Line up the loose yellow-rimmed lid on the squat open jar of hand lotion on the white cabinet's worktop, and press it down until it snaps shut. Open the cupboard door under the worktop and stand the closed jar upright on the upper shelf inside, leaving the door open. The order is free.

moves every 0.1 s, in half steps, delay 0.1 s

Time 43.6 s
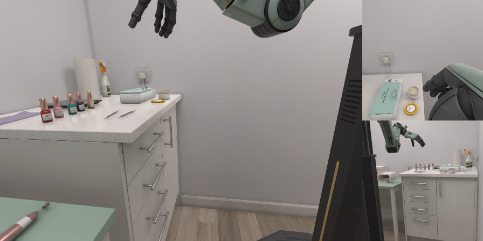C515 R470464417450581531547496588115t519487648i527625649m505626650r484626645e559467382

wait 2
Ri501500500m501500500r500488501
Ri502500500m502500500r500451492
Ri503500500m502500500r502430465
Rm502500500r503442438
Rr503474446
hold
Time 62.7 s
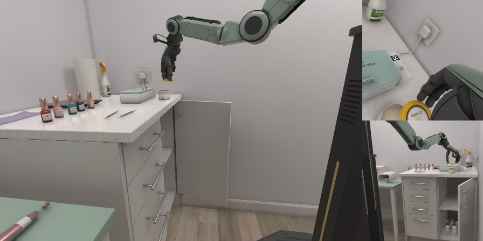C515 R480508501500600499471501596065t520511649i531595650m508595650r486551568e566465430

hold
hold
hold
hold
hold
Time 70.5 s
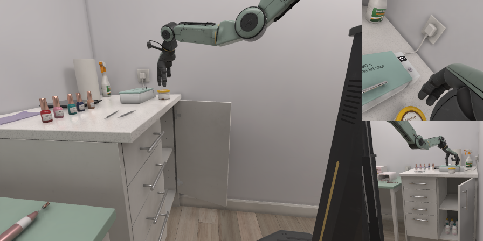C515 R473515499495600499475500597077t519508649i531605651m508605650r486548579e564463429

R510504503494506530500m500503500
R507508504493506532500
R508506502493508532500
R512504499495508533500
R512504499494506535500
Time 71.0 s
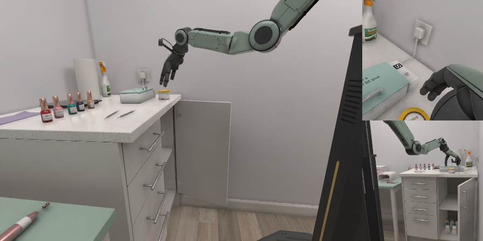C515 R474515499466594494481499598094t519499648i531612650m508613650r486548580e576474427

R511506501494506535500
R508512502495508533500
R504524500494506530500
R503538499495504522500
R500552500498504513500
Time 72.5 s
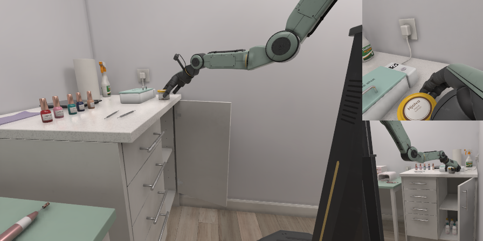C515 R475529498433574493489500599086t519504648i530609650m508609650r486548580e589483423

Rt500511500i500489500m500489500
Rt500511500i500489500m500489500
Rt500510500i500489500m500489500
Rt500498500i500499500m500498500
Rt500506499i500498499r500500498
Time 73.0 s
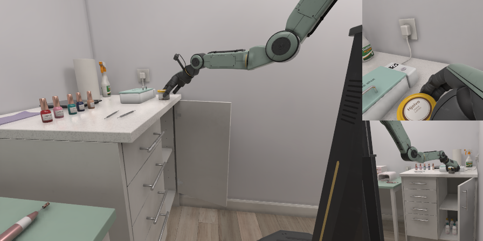C515 R475529498433574493489500599058t519517649i531594650m508593650r486548580e589483423

Rt501515498i499495499m500497498r500500496
Rt501520498i499492499m500493498
Rt501518498r500500496
R505494498t501519497i499488499m500490498r500500497
R514482498r500500497
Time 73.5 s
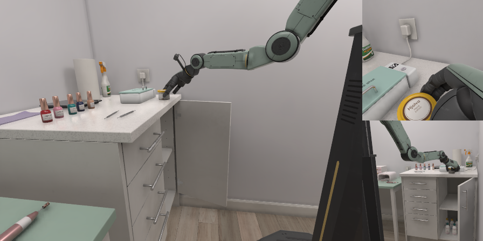C515 R475529498434574492489500599056t519519648i530594650m508594649r486548575e589483423

R525472499r500501497
R538466496r500501497
R550468494
R566478493t502520497i500490499r500501497
R573492492
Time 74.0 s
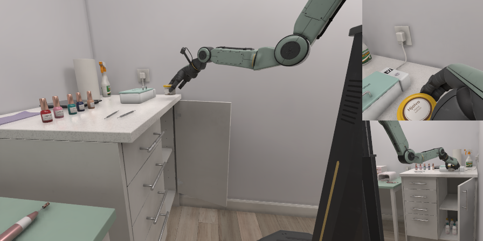C515 R485522497434574493489500599056t519518648i530593650m508593649r486549571e596487419

R572504489
R565512490i499490499r500502498
R555512494
R538508496
hold
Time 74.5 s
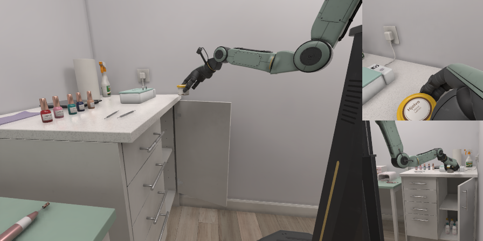C515 R503524495433574493489500599056t519518648i531593650m508593649r486552567e609493412

hold
hold
R501500498
hold
Rt503520497
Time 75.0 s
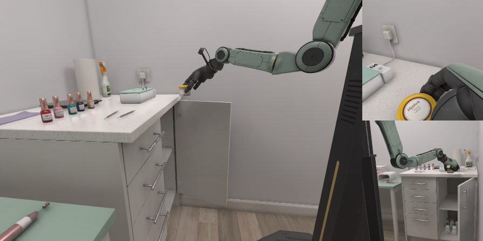C515 R503524495434574493489500599056t519518648i531593650m508593649r486552567e611493411

R500504500
R500512500e500514500
R500520500e500524500
R500524500e500530500
R500530500e500534500
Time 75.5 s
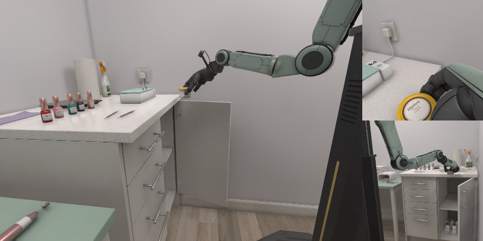C515 R503527495434574493489500599056t520518648i531593650m508593649r486552567e611496411

R500538500e500540500
R502544501e501542498
R502550501e501542498
R500550500e501542498
R500542500e501542498
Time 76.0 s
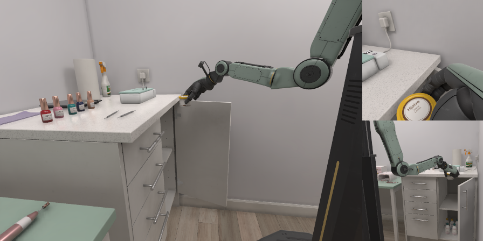C515 R504540495434574492489500599056t520518648i531593650m508593649r486552567e611506411

R500540500e501542498
R501540498e501542498
R501540498e501542498
R500540500e500542500
R502542501e500542500
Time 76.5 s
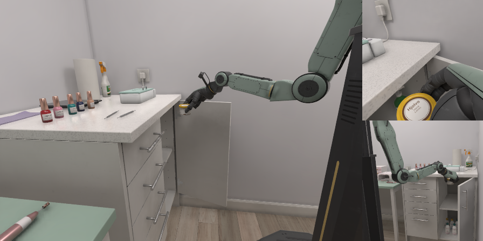C515 R503552495433574493489500599056t520518648i531593650m508593649r486552567e611518411

R502538501e500540500
R500538500e500540500
R500540500e500540500
R500540500e501540498
R500536500e501540498
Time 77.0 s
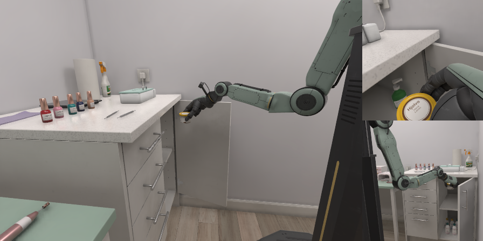C515 R503563495433574493489500599056t520518648i531593650m508593649r486552567e611529411

R500536500e501540498
R500536500e501540498
R501540498e501540498
R500540500e501540498
R500538500e500540500
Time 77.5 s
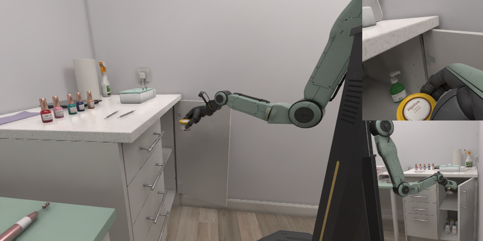C515 R503574495434574493489500599056t520518648i531593650m508593649r486552567e611540411

R502538501e501540498
R502538501e501540498
R500540500e501540498
R500540500e501540498
R500540500e501540498
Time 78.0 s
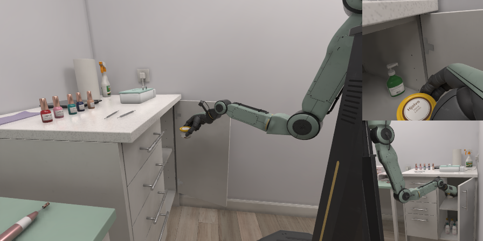C515 R503585495433574493489500599056t520518648i531593650m508593649r486552567e611552411

R501538498e501540498
R501536498e501540498
R500538500e500540500
R500538500e500540500
R500536500e500540500
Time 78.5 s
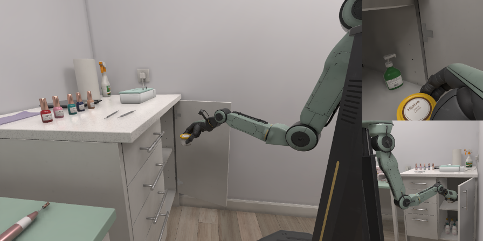C515 R503596495433574493489500599056t520518648i531593650m508593649r486552567e611563411

R502538501e500540500
R502538501e500540500
R500538500e500540500
R500532500e500540500
R500524500e500538500
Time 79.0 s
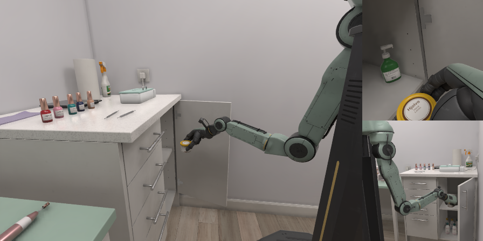C515 R503607495434574492489500599056t520518648i531593650m508593649r486552567e611574411

R500518500e500526500
R500512500t504520497e500514500
hold
hold
hold
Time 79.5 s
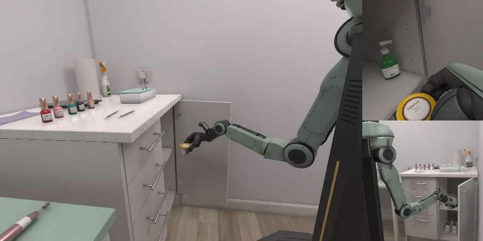C515 R503610495433574493489500599056t521518649i531593650m508592649r486552567e611580411

hold
R474510503
R445520506t501520497m500492499
R425524507502500501500
R416524507
R408520505
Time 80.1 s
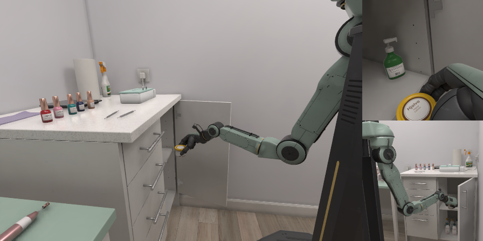C515 R493614496433574493489500599056t521518649i531593650m508593650r486552567e604577415

R404516503499502502500
R405514502
R410510502
R420506503
R430506501
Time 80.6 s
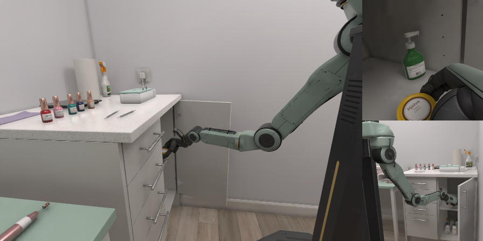C515 R467619497433574493489500599056t521518649i531593650m508593650r486552567e583567424

R453514501
R472524502
R488524501
R498516499
R503514499
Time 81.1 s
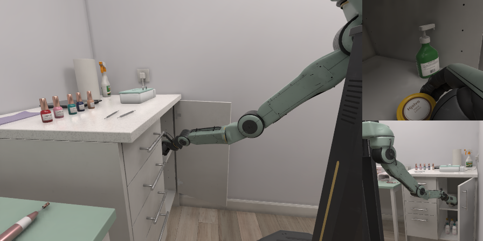C515 R455624497433574493489500599056t521518649i531593650m508593650r486552567e569555430

R502512501
R500506500
Rt500520497
hold
hold
R500500500
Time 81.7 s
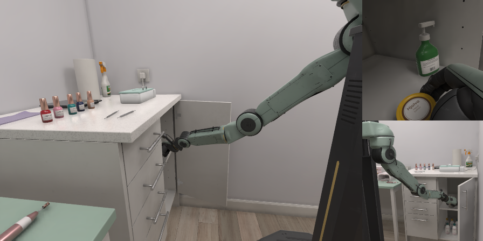C515 R455626497432573493490500599056t521518649i531593650m508592650r486552567e568554430

hold
hold
hold
R500500500
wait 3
Rt500516498i499492499m500493499
Rt500506500i500497500m500497500
Rt500499500i500501500m500501500
hold
Ri500501500m500501500
Rt500499500i500501500m500501500
Rt500498500i500503500m500503500
Rt500494500i500506500m500507500r500499503
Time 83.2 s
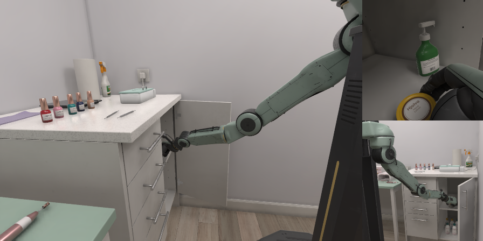C515 R455626497433574493490500599060t521516649i531595650m508594650r486552567e568554430

Rt499492500i500508500m500509500r500498506
Rt499490500i500510500m500510500r500499506
Rt499492500i500509500m500509500r500499507
Rr500499506
Rr500498505
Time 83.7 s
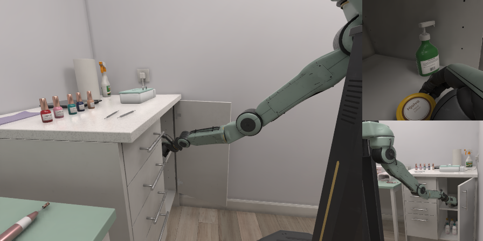C515 R455626497433574493490500599084t519505649i531608650m509607650r486550574e568554430

hold
R502498501
R517494502r500500501
R534488504
R547484504
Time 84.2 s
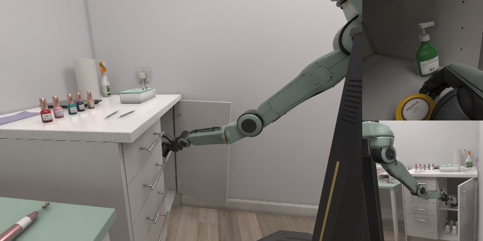C515 R457625498433574493490500599088t519502649i531610650m509610650r486548579e570556430

R555478503
R557474502
R565470499
R572470496
R576470491
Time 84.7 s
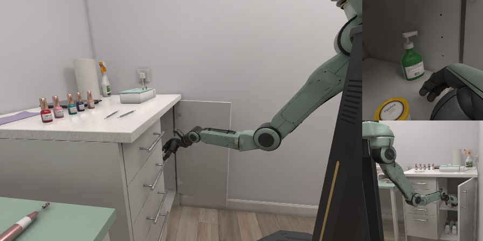C515 R472619498433574493490500599088t519502649i531610650m509610650r486548580e587569423

R582468488
R581468485
R576470487
R565474490
R555480492
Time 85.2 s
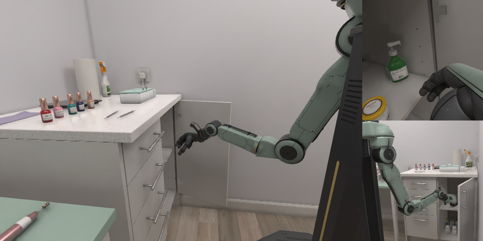C515 R494610495433574493490500599088t519502649i531610650m509610650r486548580e605578414

R537488494
R517496497
hold
hold
hold
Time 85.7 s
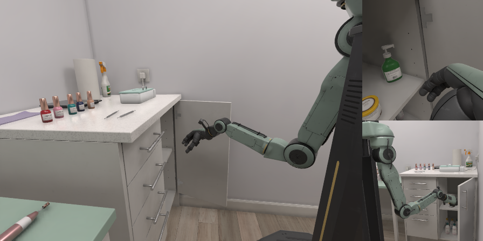C515 R503607494433574493490500599088t519502649i531610650m509610650r486548580e611580410

hold
hold
hold
hold
hold
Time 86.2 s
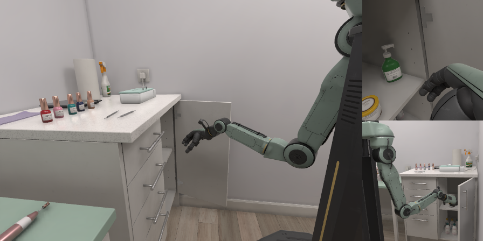C515 R503607494433574493490500599088t519502649i531610650m509610650r486548580e611580410

hold
hold
hold
hold
hold
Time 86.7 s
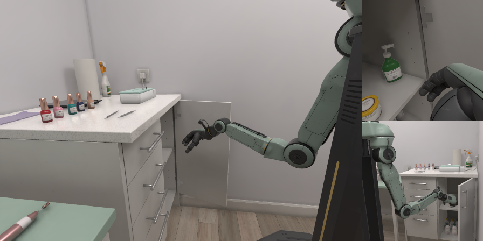C515 R503607494433574493490500599088t519502649i531610650m509610650r486548580e611580410

done
